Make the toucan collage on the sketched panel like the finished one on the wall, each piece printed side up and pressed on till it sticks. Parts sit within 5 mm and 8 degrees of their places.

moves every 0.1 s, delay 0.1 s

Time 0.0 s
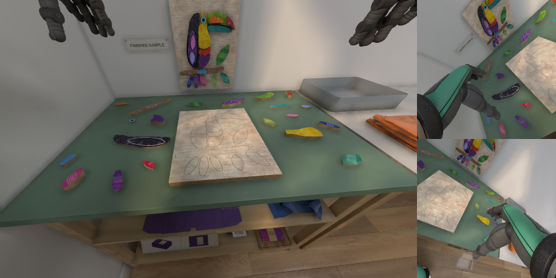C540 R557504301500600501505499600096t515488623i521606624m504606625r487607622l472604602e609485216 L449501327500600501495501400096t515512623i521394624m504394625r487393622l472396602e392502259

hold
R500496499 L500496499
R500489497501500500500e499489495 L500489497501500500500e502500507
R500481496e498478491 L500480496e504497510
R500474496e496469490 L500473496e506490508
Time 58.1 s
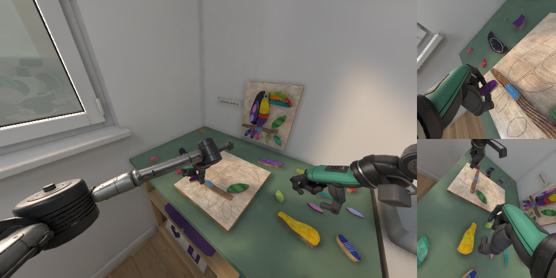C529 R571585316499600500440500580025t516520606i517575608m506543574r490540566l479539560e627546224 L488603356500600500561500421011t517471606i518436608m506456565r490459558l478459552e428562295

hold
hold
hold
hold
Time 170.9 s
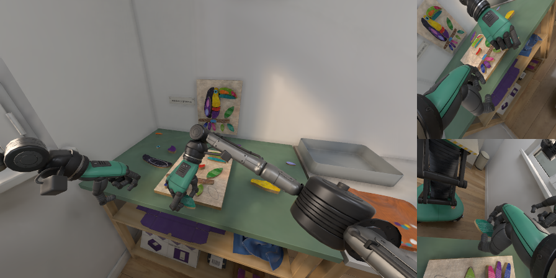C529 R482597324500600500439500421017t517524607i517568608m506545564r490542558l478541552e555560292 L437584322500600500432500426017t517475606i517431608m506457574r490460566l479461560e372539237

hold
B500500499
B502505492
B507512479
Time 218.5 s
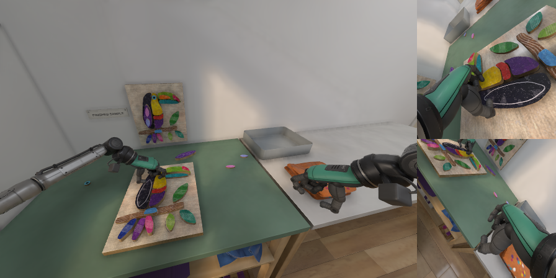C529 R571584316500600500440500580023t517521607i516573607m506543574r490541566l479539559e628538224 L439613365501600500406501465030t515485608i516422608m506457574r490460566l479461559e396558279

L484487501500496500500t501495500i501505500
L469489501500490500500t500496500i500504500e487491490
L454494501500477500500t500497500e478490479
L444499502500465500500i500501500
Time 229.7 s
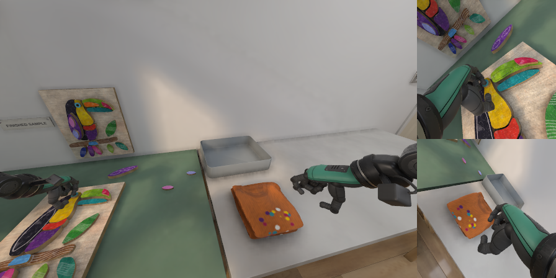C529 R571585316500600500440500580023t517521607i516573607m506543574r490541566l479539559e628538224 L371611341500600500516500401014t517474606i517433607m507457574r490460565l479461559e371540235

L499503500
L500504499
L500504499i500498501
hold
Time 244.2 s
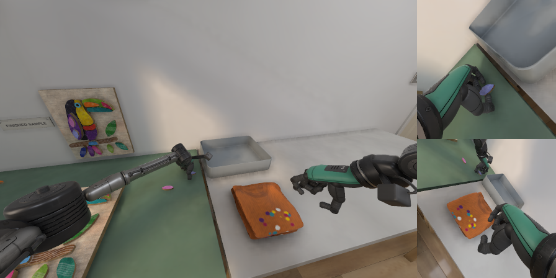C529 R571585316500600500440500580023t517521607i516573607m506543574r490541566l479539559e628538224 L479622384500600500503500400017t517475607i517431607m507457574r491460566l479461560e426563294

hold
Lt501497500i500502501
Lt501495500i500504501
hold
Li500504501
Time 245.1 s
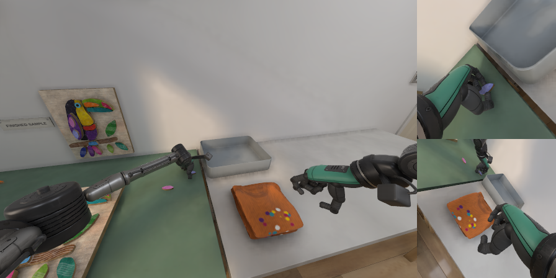C529 R571585316500600500440500580023t517521607i516573607m506543574r490541566l479539559e628538224 L479622385500600500503500400008t517470607i518437607m507457574r491460566l479461560e426563294

Lt500499499i500502499m500500498r500500499l500500499
Lt500498498i500503498m500500497r500500497l500500497
Lt501496498m500500497
Li500504499m500500497r500500497l500500497
Lt500497499m500500497r500500497l500500498
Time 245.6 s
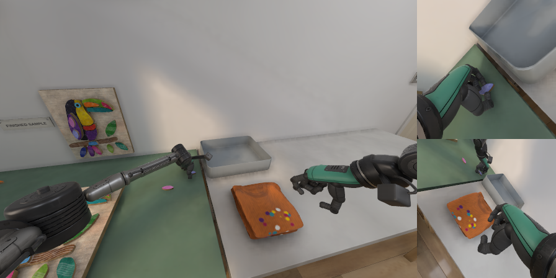C529 R571585316500600500440500580023t517521607i516573607m506543574r490541566l479539559e628538224 L479622385500600500503500400007t517470606i518438607m507457572r491460564l479461558e426563294

L500502499m500500497l500500498
L500501499m500500497r499500497l500499498
L500495499
L498487499t500498499m500500497r500499498l500499498
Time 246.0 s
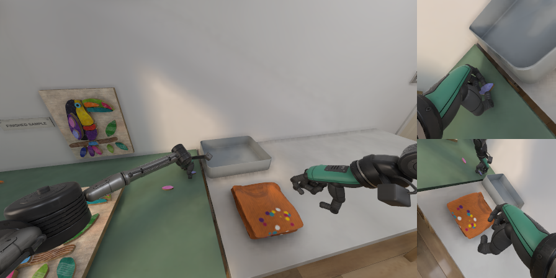C529 R571585316500600500440500580023t517521607i516573607m506543574r490541566l479539559e628538224 L479622385500600500503500400007t518469606i518437607m507457568r490460560l479460555e426563294

L487481497500504500500
L473481494500508500500
L456485493500514500500m500499499r499499499l500499499e458491485
L446488492499520499500e454490480
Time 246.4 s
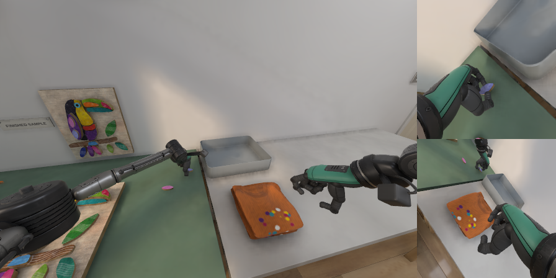C529 R571585316500600500440500580023t517521607i516573607m506543574r490541566l479539559e628538224 L473616383499600500497500400007t518469606i518437607m507457565r490459558l478459553e419561292

L439490489499523499500e453491475
L438490485500524499500
L439491480500523500500
L440492476500523500500
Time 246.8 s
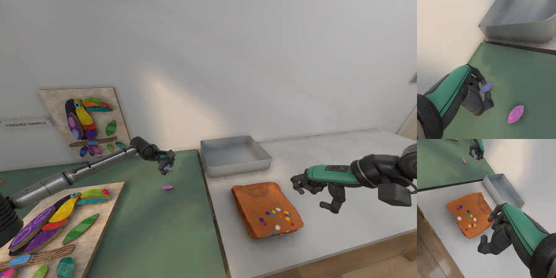C529 R571585316500600500440500580023t517521607i516573607m506543574r490541566l479539559e628538224 L450611379500600500467500405007t518469606i518437607m507456564r490459557l478458552e400557282

L441493472499522499500
L442493469499522499500
L444493466499521500500
L446493463499521500500
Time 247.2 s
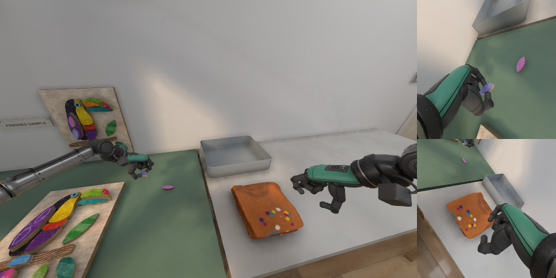C529 R571585316500600500440500580023t517521607i516573607m506543574r490541566l479539559e628538224 L425608368500600500439500420007t518469606i518437607m507456564r490459557l478458552e387555269

L448494461499520499500
L449495459499519499500
L450495457499519500500
L451495455499519500500
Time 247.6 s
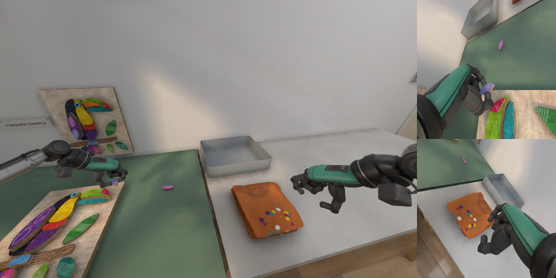C529 R571585316500600500440500580023t517521607i516573607m506543574r490541566l479539559e628538224 L406606355500600501422500438007t518469606i518437607m507456564r490459557l478458552e379552257

L453496454499519499500
L454496453498518499500
L456496452498518500500
L459497452499517500500
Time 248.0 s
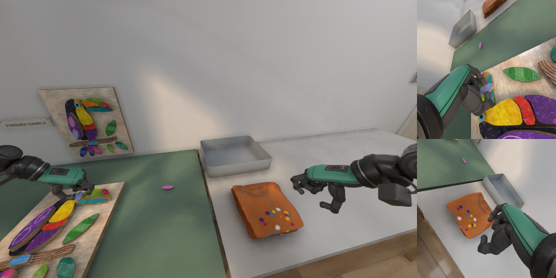C529 R571585316500600500440500580023t517521607i516573607m506543574r490541566l479539559e628538224 L384604334500600501407500464007t518469606i518437607m507456564r490459557l478458552e374548247

L464498455499515500500
L468499461499513500500
L474500470498509500500
L481502479498506500500
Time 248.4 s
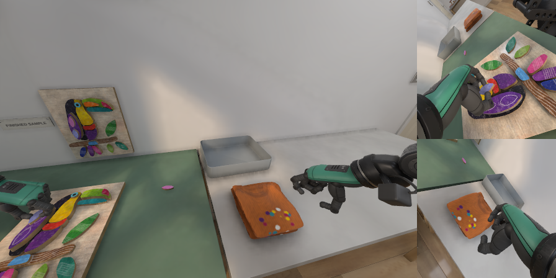C529 R571585316500600500440500580023t517521607i516573607m506543574r490541566l479539559e628538224 L368603317500600501401500485007t518469606i518437607m507456564r490459557l478458552e372543240

L489502488
hold
hold
hold
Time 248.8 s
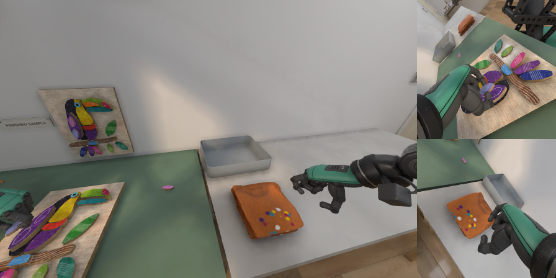C529 R571585316500600500440500580023t517521607i516573607m506543574r490541566l479539559e628538224 L363604311500600500400500490007t518469606i518437607m507456564r490459557l478458552e372542238

hold
hold
L499508499500502499500
L498515498501504499500
L498518498
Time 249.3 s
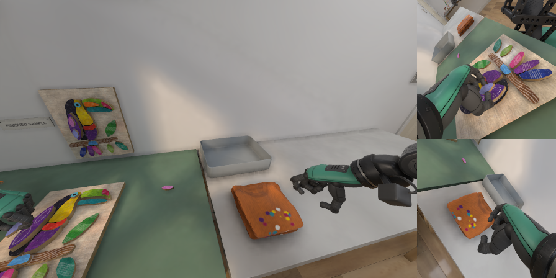C529 R571585316500600500440500580023t517521607i516573607m506543574r490541566l479539559e628538224 L362606311500600500400500492007t518469606i518437607m507456564r490459557l478458552e372543239

L498515499
L500511500
L500508500
hold
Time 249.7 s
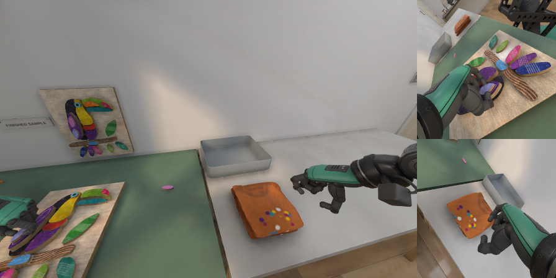C529 R571585316500600500440500580023t517521607i516573607m506543574r490541566l479539559e628538224 L362611310501600500400501494007t518469606i518437607m507456564r490459557l478458552e372545240

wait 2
Lt499499499i500502499
Lt500501500i500501500
Li500499500
L500500500500501500500t500502500i500498500
Lt500503500i500497500
Lt500503500i500497500
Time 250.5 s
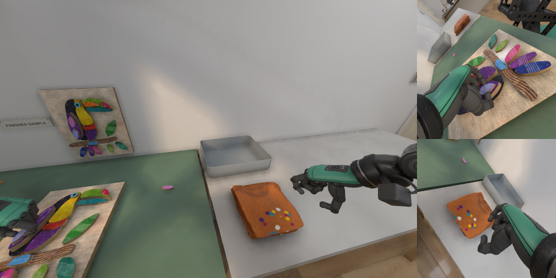C529 R571585316500600500440500580023t517521607i516573607m506543574r490541566l479539559e628538224 L362612310500600500400500494009t518470606i518436607m507456564r490459557l478458552e372545241

Li499497500
Li499497500
hold
hold
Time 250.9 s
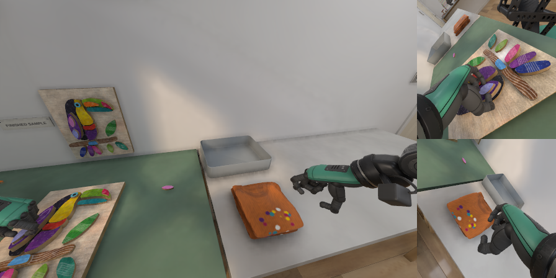C529 R571585316500600500440500580023t517521607i516573607m506543574r490541566l479539559e628538224 L362612310500600500400501494014t518473606i517433607m507456564r490459557l478458552e373545241

L500495500
L500487500i500500501
L495486499m500501503r500500502l500501502
L486494498t499500500m500500506r501502503l500502504
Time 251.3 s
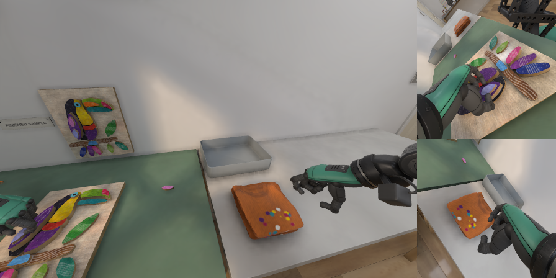C529 R571585316500600500440500580023t517521607i516573607m506543574r490541566l479539559e628538224 L362609310500600501400500495014t518473606i517432608m507456564r490459557l478458552e372545240

L484502499m500501507r500501506l500500503
L490506500m500500506l501501504
L497505500r500500504l501501503
L500504499m500500502l501501503
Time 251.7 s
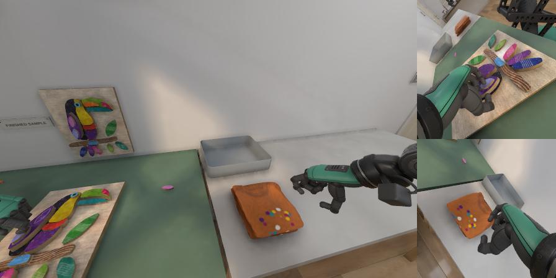C529 R571585316500600500440500580023t517521607i516573607m506543574r490541566l479539559e628538224 L357610310501600500400501494014t517473606i517432608m507457572r490460563l478460557e373546243

L500503499r500500502
L500504500
L500504500
hold
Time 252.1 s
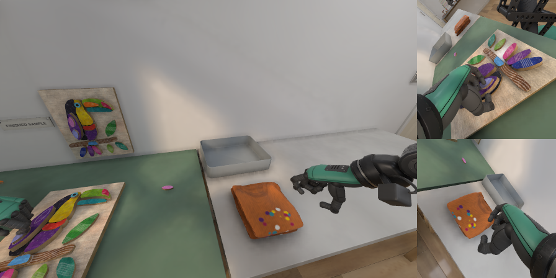C529 R571585316500600500440500580023t517521607i516573607m506543574r490541566l479539559e628538224 L357610310501600501400501494013t517473606i518433607m507457574r490460566l479461559e373547243

hold
L499497499t500502500i499497502
L497490499500498501500i499496502
L488484500501489501500
L477483501502478501500i500499500m500500501
